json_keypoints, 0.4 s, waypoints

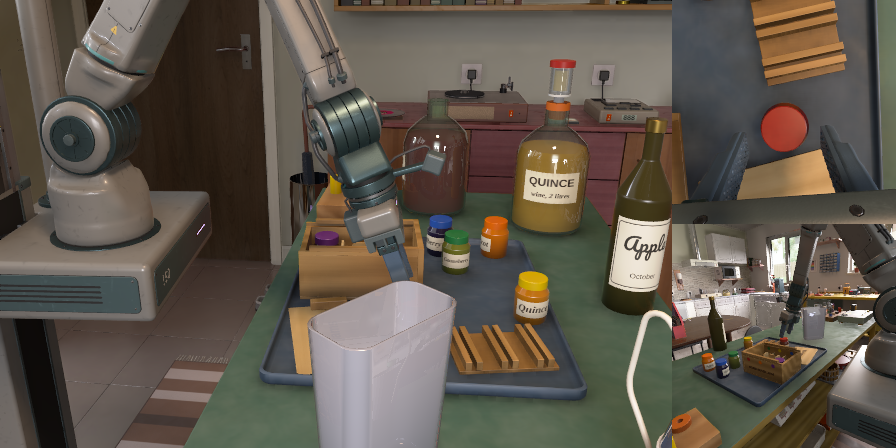R 520 -142 101, 34 0 -94, 0 -100 0, 56. Camera 478 -916 466, -6 94 -35, 100 6 -1
{"arm": {"points": [479.0, -142.9, 213.8, 519.9, -104.4, 101.2, 519.8, -180.4, 100.8]}}

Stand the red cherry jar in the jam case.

{"arm": {"points": [478.9, -141.7, 185.6, 520.2, -104.2, 72.8, 520.7, -180.1, 73.3]}}
